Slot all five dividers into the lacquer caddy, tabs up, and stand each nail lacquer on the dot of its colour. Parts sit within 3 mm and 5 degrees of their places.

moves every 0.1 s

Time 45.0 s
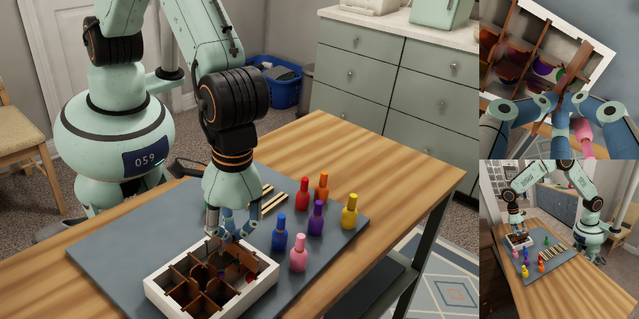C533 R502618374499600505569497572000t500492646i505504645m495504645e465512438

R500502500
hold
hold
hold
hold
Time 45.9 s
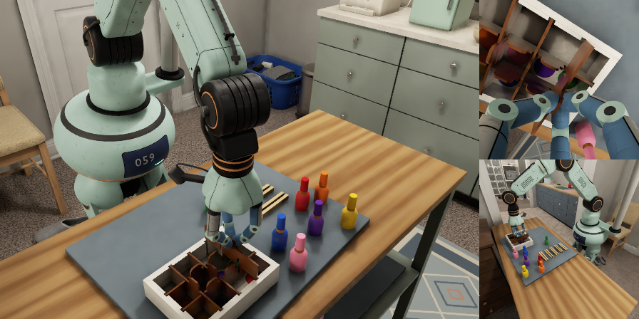C533 R502620374499600503569499572000t500492646i505504645m495504645e465513437

R500505499
R501504499
R501504499
R500505500499500499500
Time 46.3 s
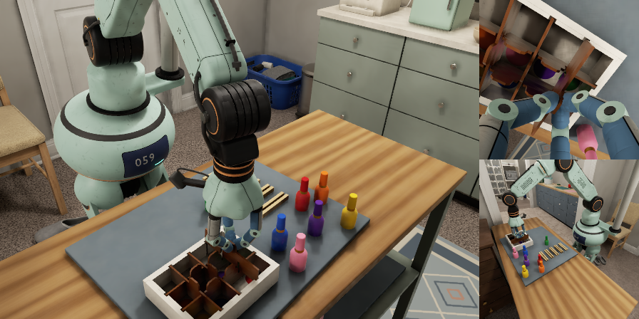C533 R502622374499600503569499572000t500492646i505504645m495504645e466514436

R499506501
R499506501498500498500
R499506501
R499505501499500498500
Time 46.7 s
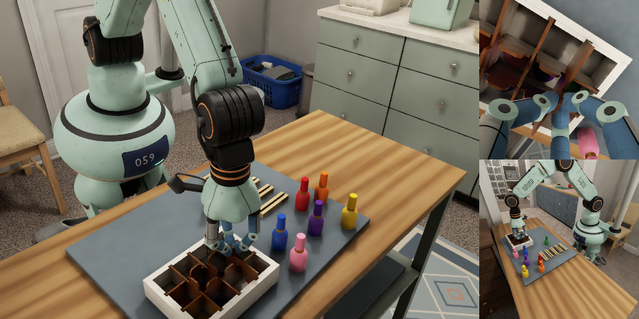C533 R502625374501600501569499572000t500492646i505504645m495504645e466513437

R499505501499500499500
R499505500499500499500
R500505500499500499500
R500506500t500521487i476485479m525485479
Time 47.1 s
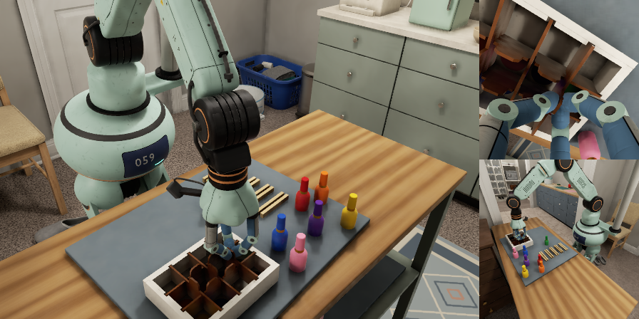C533 R502627375503600499569499572000t500492646i505504645m495504645e465513436

R500506501t500505497i493496496m507496496
R500505501t500498500i501501500m499501500
Rt500497500i503502500m497501500
Rt500495500i505503500m494503500
